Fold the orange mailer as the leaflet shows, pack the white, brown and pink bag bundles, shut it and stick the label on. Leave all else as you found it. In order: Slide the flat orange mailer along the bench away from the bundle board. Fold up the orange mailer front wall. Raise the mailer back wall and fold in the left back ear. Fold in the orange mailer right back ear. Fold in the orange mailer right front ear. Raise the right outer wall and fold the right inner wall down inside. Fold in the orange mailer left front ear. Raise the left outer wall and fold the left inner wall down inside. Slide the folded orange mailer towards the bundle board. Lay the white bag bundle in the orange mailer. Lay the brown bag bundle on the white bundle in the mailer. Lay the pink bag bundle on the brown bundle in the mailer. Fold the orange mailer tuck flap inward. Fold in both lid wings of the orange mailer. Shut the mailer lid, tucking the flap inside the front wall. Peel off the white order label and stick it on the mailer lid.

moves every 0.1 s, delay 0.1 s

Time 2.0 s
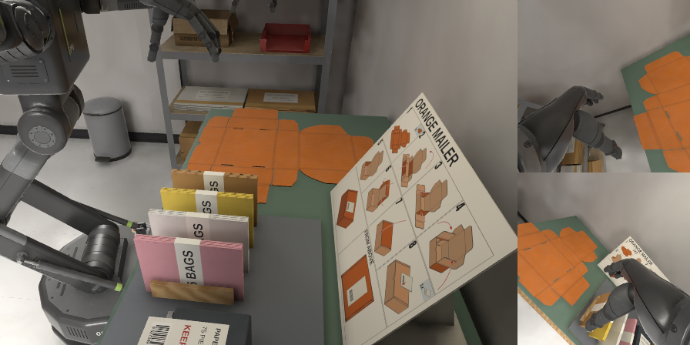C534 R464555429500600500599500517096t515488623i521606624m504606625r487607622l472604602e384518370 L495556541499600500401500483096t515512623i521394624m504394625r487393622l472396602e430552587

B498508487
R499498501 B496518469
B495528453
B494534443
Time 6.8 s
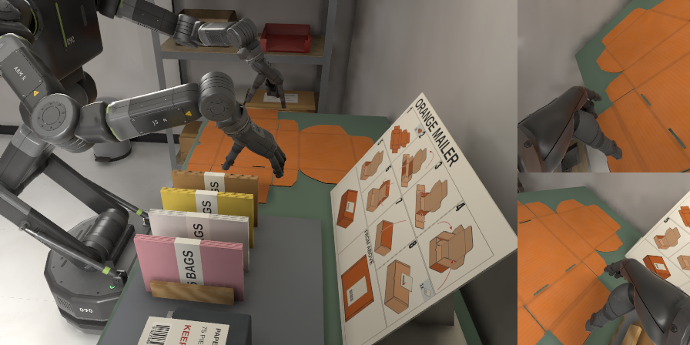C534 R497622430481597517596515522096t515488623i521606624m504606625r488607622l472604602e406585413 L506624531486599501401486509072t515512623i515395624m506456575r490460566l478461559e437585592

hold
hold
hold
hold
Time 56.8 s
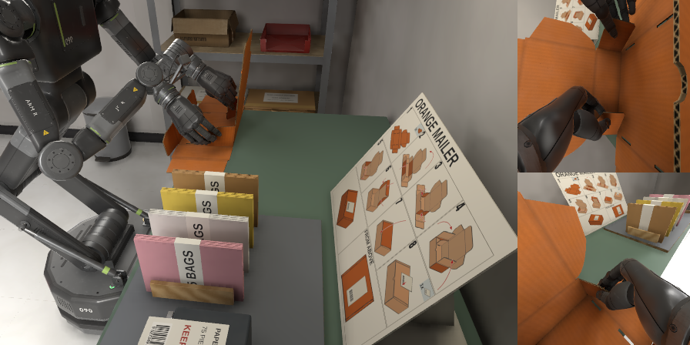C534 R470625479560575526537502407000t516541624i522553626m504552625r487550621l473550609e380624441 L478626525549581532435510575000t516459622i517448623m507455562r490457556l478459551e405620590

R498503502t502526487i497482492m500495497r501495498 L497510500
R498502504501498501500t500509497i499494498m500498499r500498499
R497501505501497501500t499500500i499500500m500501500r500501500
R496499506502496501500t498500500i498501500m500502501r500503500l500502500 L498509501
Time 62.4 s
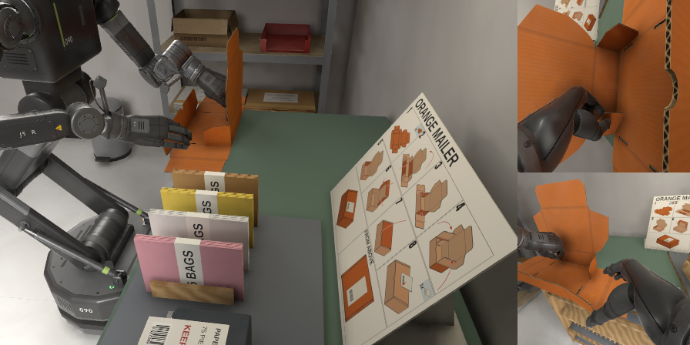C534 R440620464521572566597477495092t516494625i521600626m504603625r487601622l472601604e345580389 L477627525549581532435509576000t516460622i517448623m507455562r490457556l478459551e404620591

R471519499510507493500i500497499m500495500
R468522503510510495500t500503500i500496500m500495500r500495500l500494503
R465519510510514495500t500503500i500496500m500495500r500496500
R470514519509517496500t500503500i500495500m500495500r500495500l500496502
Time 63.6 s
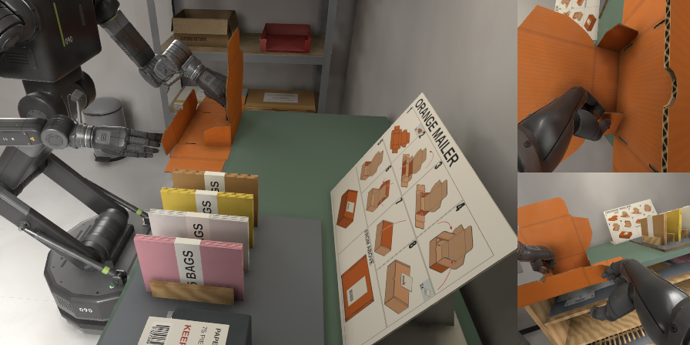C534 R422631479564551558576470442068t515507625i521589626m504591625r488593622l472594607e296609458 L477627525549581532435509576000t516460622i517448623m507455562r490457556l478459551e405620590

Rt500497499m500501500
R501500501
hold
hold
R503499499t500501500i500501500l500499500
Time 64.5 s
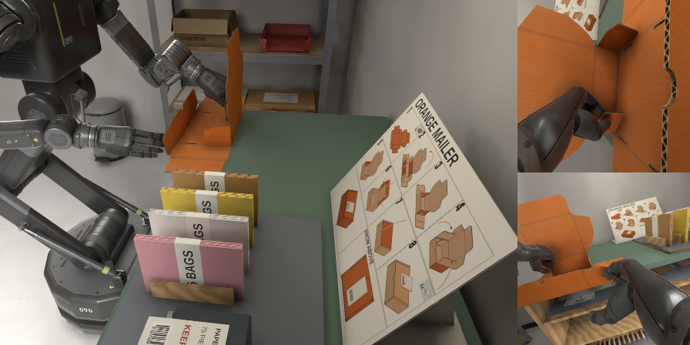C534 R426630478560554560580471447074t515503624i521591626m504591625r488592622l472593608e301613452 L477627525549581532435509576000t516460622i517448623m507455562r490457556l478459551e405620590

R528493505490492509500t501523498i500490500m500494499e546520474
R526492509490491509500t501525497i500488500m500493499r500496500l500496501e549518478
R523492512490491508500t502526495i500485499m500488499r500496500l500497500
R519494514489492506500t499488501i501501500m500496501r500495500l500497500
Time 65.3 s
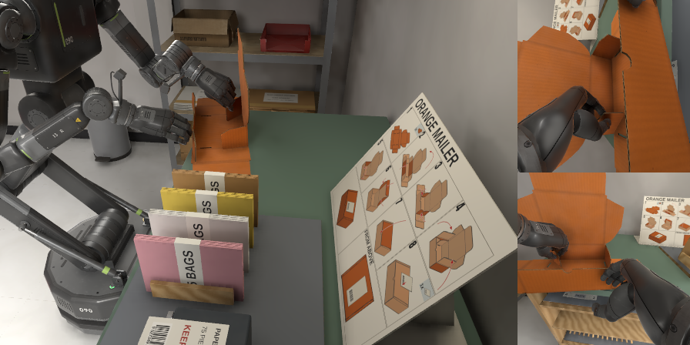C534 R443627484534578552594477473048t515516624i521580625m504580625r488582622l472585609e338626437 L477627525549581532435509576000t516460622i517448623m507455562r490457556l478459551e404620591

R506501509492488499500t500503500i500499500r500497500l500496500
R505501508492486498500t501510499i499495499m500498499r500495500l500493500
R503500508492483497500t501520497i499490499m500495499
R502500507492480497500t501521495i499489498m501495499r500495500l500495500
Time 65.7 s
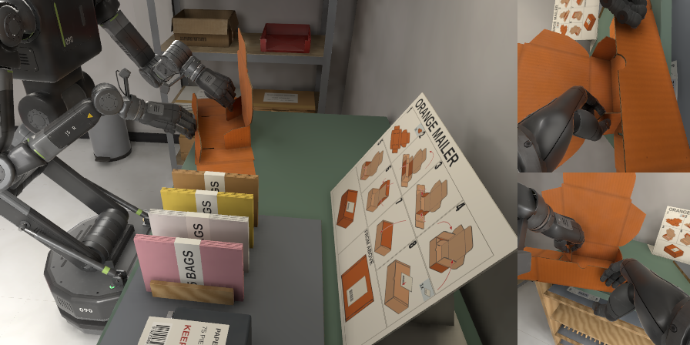C534 R445627489526585546596473495041t515520624i521576625m504575625r488576622l472578609e348625431 L477627525549581532435509576000t516460622i517449623m507455562r490457556l478459551e404620591

R501500506493480497500t502524492i500486497m501492498
R501499505494481497500t501512496i500491498m500494499r500496500l500496500
R500499506496484497500t500501501i500497500m500496500
R499499506498486498500t499494504m500498501r500497500l500495500
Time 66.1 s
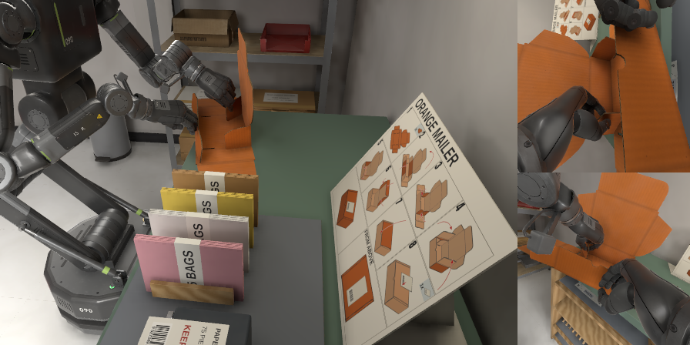C534 R445627492517589542592470526002t517546617i521560622m504566623r488569621l472573609e357618419 L477627525549581532435509576000t516460622i517449623m507455562r490457556l478459551e404620591

R499500506500488498500t499498502i500499501m500497501
R499499505500489498500t498485505i501505503m500501502
R499499504500493499500t499486504
R501499501500500500500t499487503i500506501m500504501r500502500l500502500
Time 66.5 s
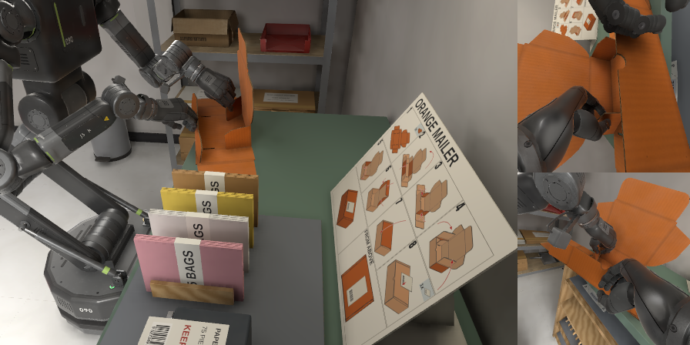C534 R444627494512589543584467543008t516540621i521562624m504563625r488566621l472568609e361613413 L477627525549581532435509576000t516460622i517449623m507455562r490457556l478459551e404620591

R502500498499511502500t500492501i500504500m500504500r500504501l500503500
R503500495498521504500t500497500i500501500m500502500r499503501l500501500
R504500493497526505500t500494500i500505500m500505500r499507500l500505500
R504500492497527505500t500498500i500502500m500502500r499504500l500502500
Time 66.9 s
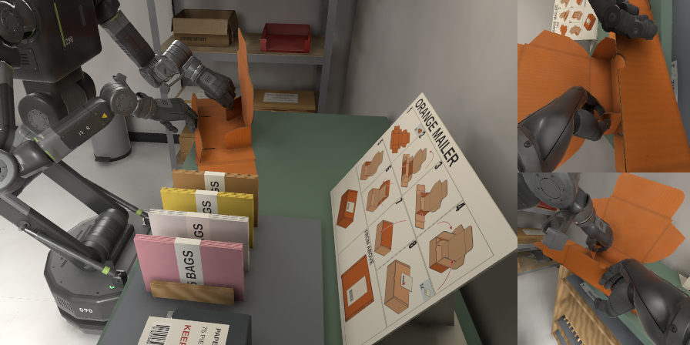C534 R444627493516590540590470531027t515526624i521568625m504568625r488569622l472570609e359617417 L477627525549581532435509576000t516460622i517449623m507455562r490457556l478459551e404620591

R504499492498528506500t500494500i500506500m500506500r500509500l501506500
R503499493500528507500t500498500i500502500m500503500r500502500l501502500
R502499493500527507500t500495500i500505500m500507500r501503500l500505500
R501499492501527508500t500498500i500502500m500504500r500499500l500502500
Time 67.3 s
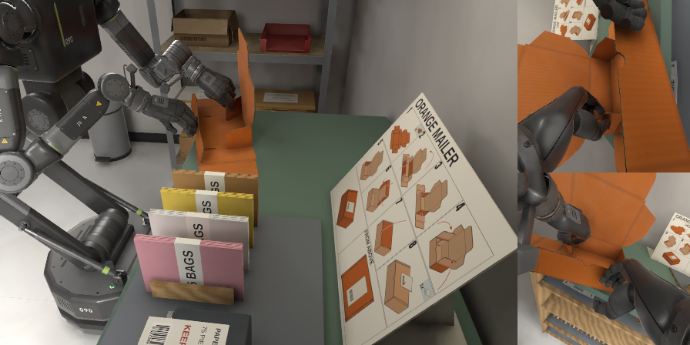C534 R446627490522593531597478498036t515521624i521572625m504572625r487576622l472575610e357626434 L477627525549581532435509576000t516460622i517449623m507455562r490457556l478459551e404620591

R497499488503525511500t500494500i500505500m499509500r500504500l500505500
R494498484504521513500r500503500
R495498489503513510500m500503500
R499499496m500498500
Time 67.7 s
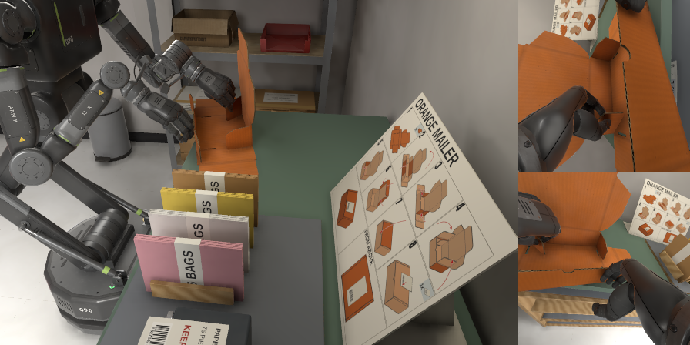C534 R444627485519594526592492461046t515517624i521577625m504580625r487578622l473580610e360630449 L477627525549581532435509576000t516460622i517449623m507455562r490457556l478459551e404620591

hold
Rm500498500
R500498499499499500500t500502500i500499500m500497500r500498500l500499500
R498487494497493499500t501505500i500498500m500499500l500498500
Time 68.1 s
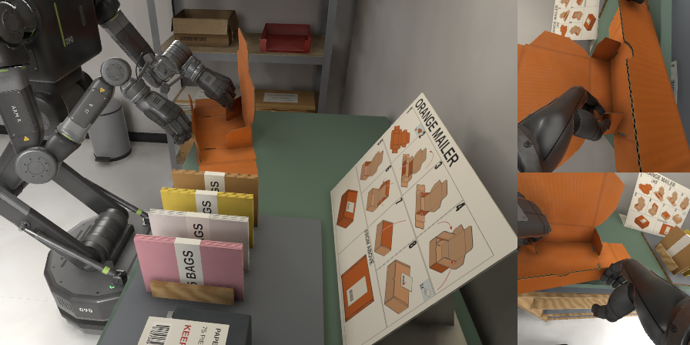C534 R443626483516595527589498454049t515515624i521578625m504579625r487579622l473581610e361630450 L477627525549581532435509576000t516460622i517449623m507455562r490457556l478459551e404620591

R496476489495486499500t501511499i500494500m500498500r500497500l500497500
R499474485494482499500t501519497i500490499m500496499
R504478484493481499500t500501500i500497500m500496500r500497500l500498500
R514484484493479499500t500500501i500498500l500497500
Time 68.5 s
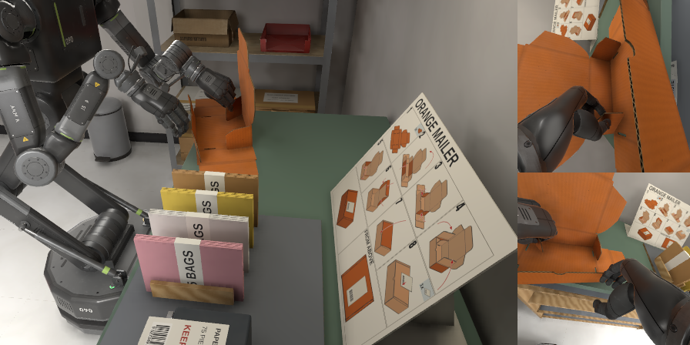C534 R442618479513596523595494470033t516526623i521572625m504576625r487576622l473578610e366628443 L477627525549581532435509576000t516460622i517449623m507455562r490457556l478459551e404620591

R524490484493478500500t499493501i500501500r500497500l500499500
R529493483492477499500t500499500i500499500l500497500
R528495483492478499500t500499500m500497500r500497500l500499500
R522500486494481499500t500502500m500499500l500497500
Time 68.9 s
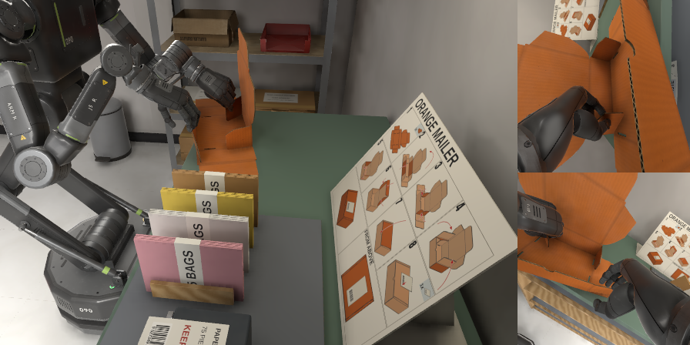C534 R451613471508599515600492504034t515523624i521571625m504574625r487573622l472576610e376621431 L477627525549581532435509576000t516460622i517449623m507455562r490457556l478459551e404620591

R516506491495483498500t500507499i500497500m500498500r500498500l500497500
R510514495495486498500t500499500i500499500
R506519498496489498500t500504499i500497499m500497499r500498500l500498500
R503522500497490497500t500498501i500499500m500498500
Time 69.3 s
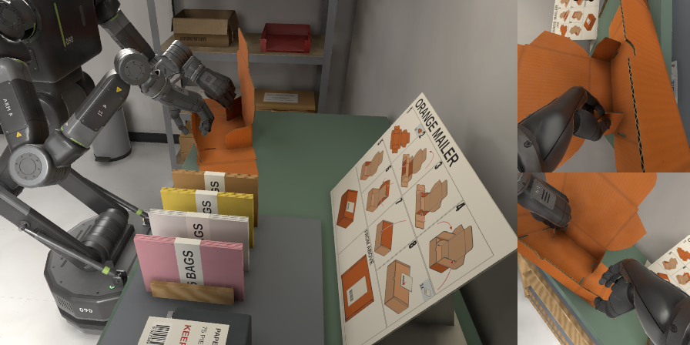C534 R458616466507599508595491530028t515527624i521568625m504571625r488570622l472572610e378617424 L477627525549581532435509576000t516460622i517449623m507455562r490457556l478459551e404620591

R501521500497491497500t500501500i500499500m500499500
R501512500t501507499i500496500m500499500
Rt500499500i500501500m500499500
hold
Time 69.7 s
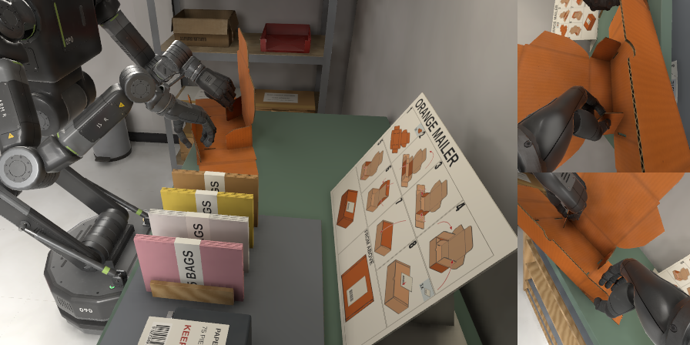C534 R459624466509599505590490542024t515528624i521566625m504569625r488569622l472571610e374617422 L477627525549581532435509576000t516460622i517449623m507455562r490457556l478459551e404620591

hold
R500500501
Rt500501500i500498500m500498500r500497500l500497500
Rt500504500i500496500m500495500r500494500l500495500
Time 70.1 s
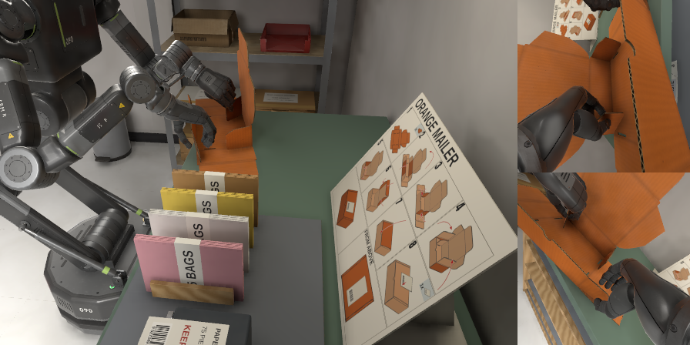C534 R459624466509599505590490542027t515526624i521568625m504568625r488569622l472571610e373617422 L477627525549581532435509576000t516460622i517449623m507455562r490457556l478459551e404620591

Rl500495500
R500499500500499500500i500496500m500495500r500494500l500494500
Rt500503500i500496500m500495500r500494500l500494500
Ri500496500m500495500r500494500l500494500
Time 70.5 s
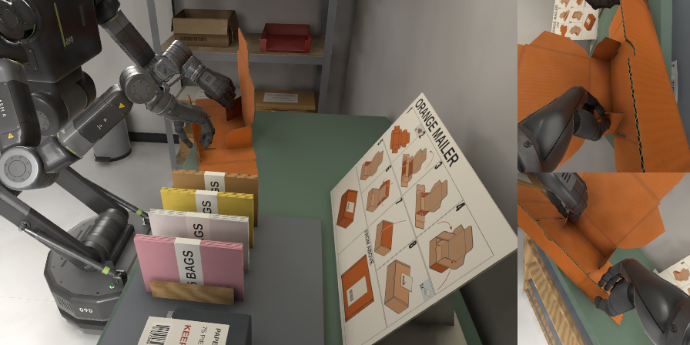C534 R459624466509599505590490542018t515530624i521563625m504562625r488561622l472564610e373617422 L477627525549581532435509576000t516460622i517449623m507455562r490457556l478459551e404620591

R501500501t500503500i500496500m500495500r500494500l500494499
Rt500503500i500496500m500495500r500494500l500493499
Rt500504500i500496500m500495500r500494500l501494500
Rt500504500i500496500m500495500 Lt507476489
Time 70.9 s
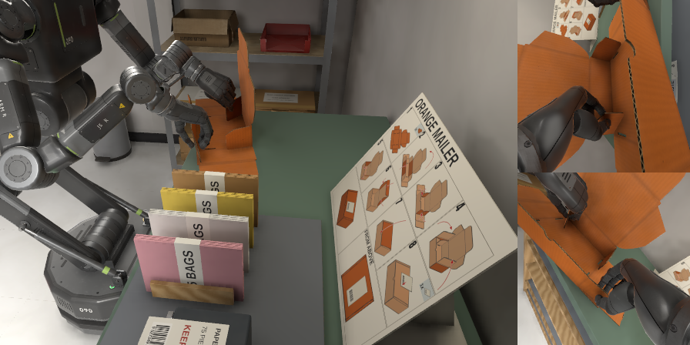C534 R459624466509599505590490542009t515533624i521558625m504556625r487554622l472556609e373617422 L477627525549581532435509576000t516460622i517449623m507455562r490457556l478459551e404620591

Rt500504500i500496500m500495500
Rt500504500i500495500l500499500
Rt500504500i500495500
Rt501512496i499495498m501497498r500497500l500497500
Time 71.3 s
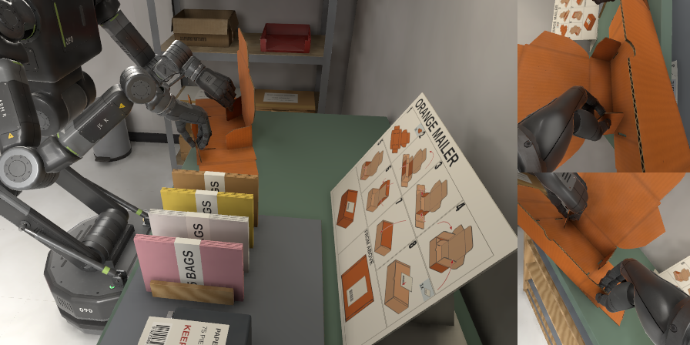C534 R459624466509599505590490542001t515537624i521553626m504551626r487551622l473553609e373617422 L477627525549581532435509576000t516460622i517449623m507455562r490457556l478459551e404620591

Rt503525489i499488494m501493496
Rt505535481i499483490m501490494
Rt504533482r501494497
Rt504533482i499481491m500488494r502493496l500499500
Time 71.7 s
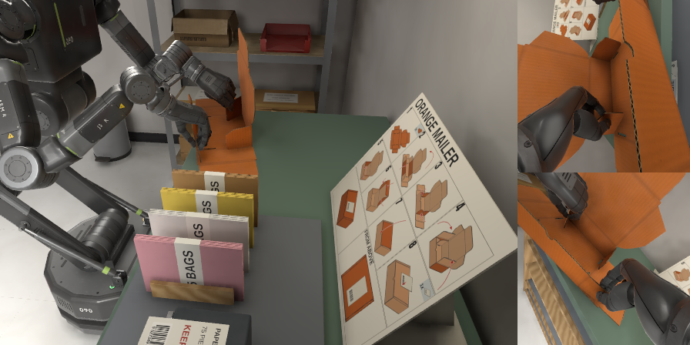C534 R459624466509599505590490543000t516540623i519553625m505551625r487549622l473550609e373617422 L477627525549581532435509576000t516460622i517449623m507455562r490457556l478459551e404620591

R500499501
R496498503500497500500r501495498
R492498506499494500500i498480490r500497498
R491498508498492500500
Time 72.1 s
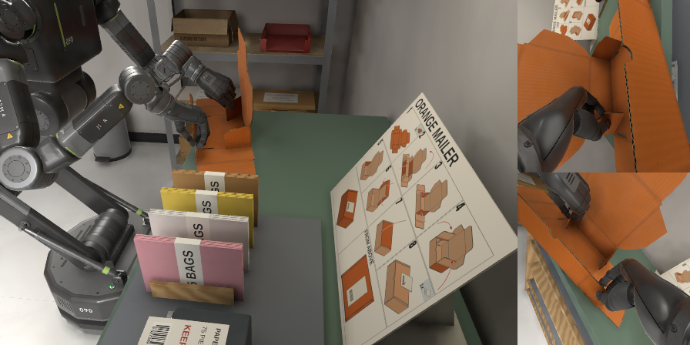C534 R458624467509599505588490545000t517540623i522553625m502549625r488547621l473549609e373617422 L477627525549581532435509576000t516460622i517449623m507455562r490457556l478459551e404620591

R492499509498491500500
R493499509498491500500
R493499509498491500500
R493498510499490500500
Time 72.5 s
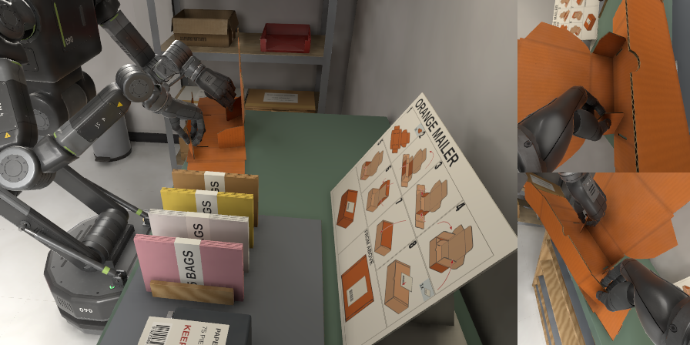C534 R454624470509600503582491557000t516540623i520553625m502549625r488547621l473549609e373616420 L477627525549581532435509576000t516460622i517449623m507455562r490457556l478459551e404620591

R494498511499490500500t502532482r501498499
R496498511498490500500
R496498511498489500500
R497499512498489500500
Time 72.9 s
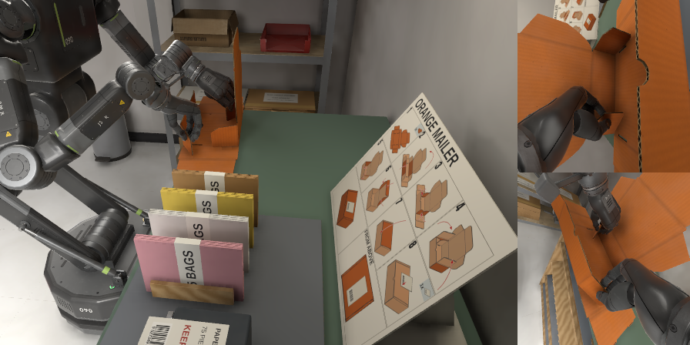C534 R451624474508600502572492569000t516540623i520553625m502549625r488547621l473549609e374615419 L477627525549581532435509575000t516460622i517449623m507455562r490457556l478459551e404620591

R498499512498489500500
R499498513499489500500
R501498513499488501500
R503499513498487501500
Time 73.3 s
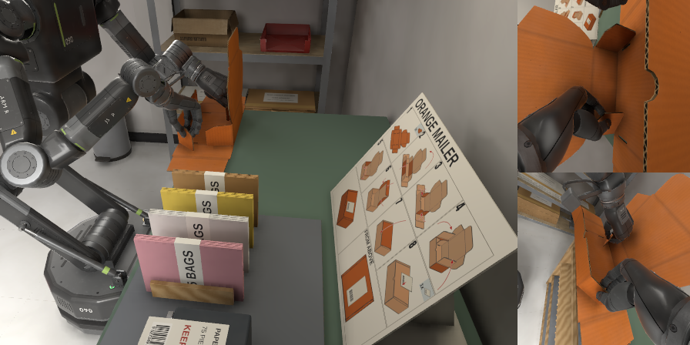C534 R450623479508600502558494581000t516540623i520552625m502550625r488548621l473549609e378614419 L477627525549581533435509575000t516460622i517449623m507455562r490457556l478459551e404620591

R504499512499488501500
R503499508500492501500t502534482i499483491m503488493
hold
hold
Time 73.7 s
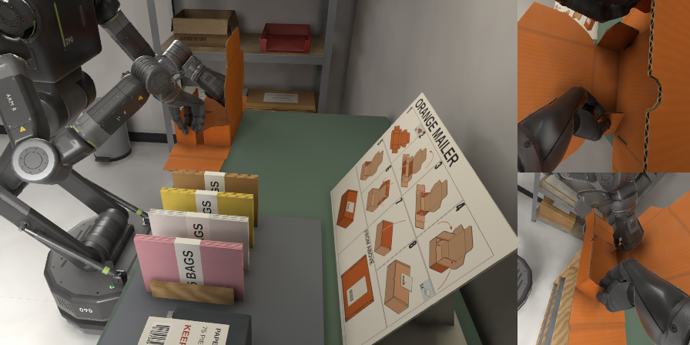C534 R451624482506600501545496589000t516539624i522551624m505550625r488549622l473549609e383612421 L477627525549581532435509575000t516460622i517449623m507455562r490457556l478459551e404620591

Ri497485492m498490494
R501499501500502500500t500527488i497488495m498492496r500497498
R499499499500508501500t500509497i499496499m500497499r500499499
R497499497501515501500t501500500i501500500m503500500r500499500 L499508500
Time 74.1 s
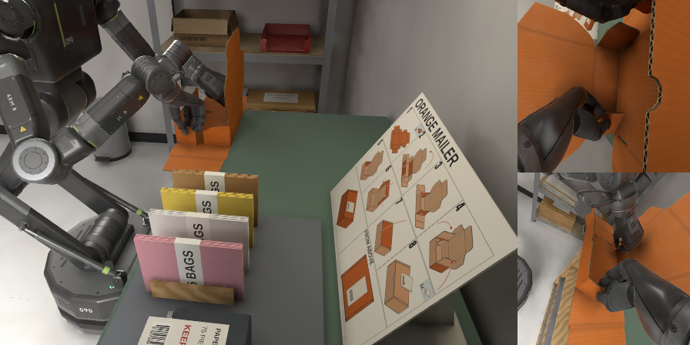C534 R451624482506600501547496588000t516538624i522551625m505550626r487550622l473549609e383612421 L477627525549581532435509576000t516460622i517449623m507455562r490457556l478459551e405620591

R496499496502518501500t501500500i501501500m502500500r500501500l500501500e486508503
R495499495502518501500t500502499i500500499r500499500l500501500 L499508501
R495495495503518505500t500502499i500500499m501500499r500501500l500501500 L499509501
R495489494505517509500t500500499i500503500m501503499r501503500l500503500
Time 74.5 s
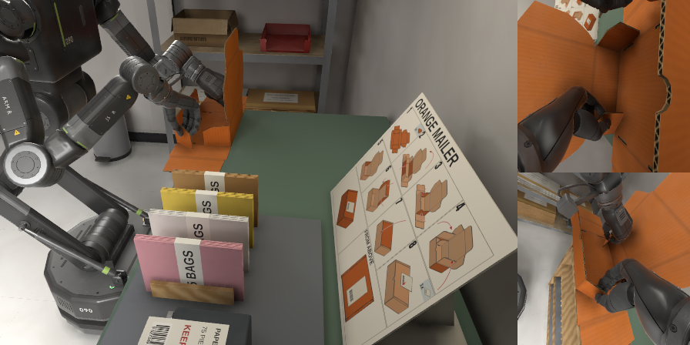C534 R448623480504600503568495573001t516535625i523552624m507551626r487550622l473550609e378615421 L477627525549581532435509576000t516460622i517449623m507455562r490457556l478459551e404620591

R495482494507517513500t500494499i500509500m501513500r500511500l499511500 L499510501
R493478493510516516500t499497500i499505501m499508500r500508500l500508500
R489483491514516515500t499493500i499508501m498509500r500511500l500512500
R485491488517517513500t499496501m497504500r500506500l500507500
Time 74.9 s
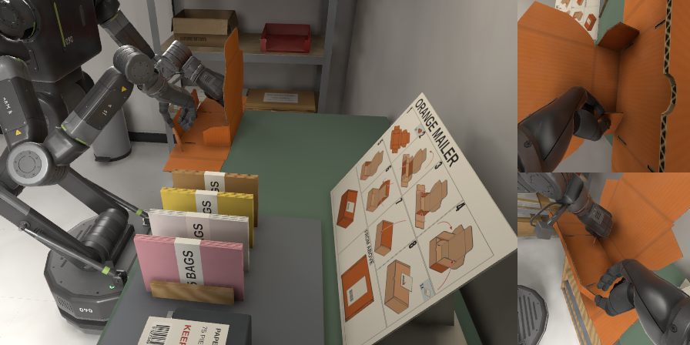C534 R444615478487598517584502554013t516531624i522558625m507561625r488559622l472559609e380615422 L477627525550581532435510576000t516460622i517449623m507455562r490457556l478459551e404620591

R481497486518518511500t499492500i499510500m498508500r500509500l501509500e466513502
R479499486519519510500t500498500i499504500m498503500r500503500l500504500
R479501487519519508500t500494500i499507500m499506500r500507500l500508500
R480504489519519506500t500498500i500503500m499502500r500502500l500504500
